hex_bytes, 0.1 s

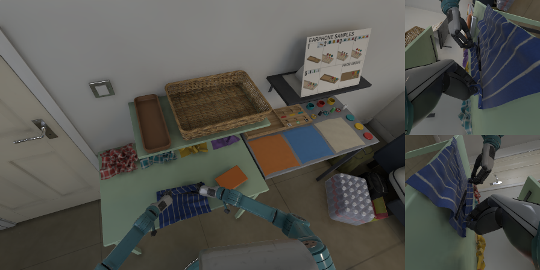R 59 1068 408, -25 76 60, -96 -29 -2, 0, tips 16 45 122, 22 56 125, 5 53 123. L -137 1065 350, -18 76 62, -83 22 -52, 0, tips 13 -46 121, 17 -58 125, 4 -54 123. Base. Camera 1095, 5 81 58, 100 -6 0

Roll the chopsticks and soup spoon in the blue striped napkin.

8007FF7FB800800800FFF7F378783480284E8217FD83681E8068007FB800800800FFF800800800800800800800800800800800800
